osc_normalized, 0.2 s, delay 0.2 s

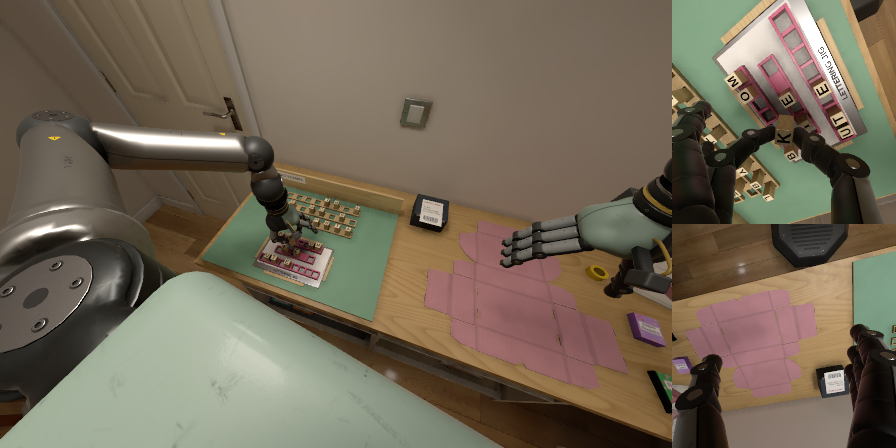R 436 -212 376, 0 0 -100, 0 100 0, 126, tips 0 -75 145, 23 74 147, 0 74 147, -23 74 147. L 405 351 115, 6 -4 -100, -87 49 -7, 13, tips 0 17 145, 23 -78 144, 0 -14 146, -23 -82 144. Base. Head 28 53. Camera 120 36 713, 53 28 -80, 47 -88 0

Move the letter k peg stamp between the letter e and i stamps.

[0.000, 0.000, 0.000, 0.000, 0.000, 0.000, -1.00, 0.000, 0.000, 0.000, 0.000, 0.000, 0.000, 0.000, 0.000, 0.000, 0.000, 0.000, 0.000, -0.020, 0.012, -0.036, -0.007, 0.012, 0.312, 1.00, 0.000, 0.000, 0.000, 0.000, 0.000, 0.000, 0.000, 0.000, 0.000, 0.000, 0.013, 0.008, 0.000, 0.000, 0.000, 0.000, 0.000]
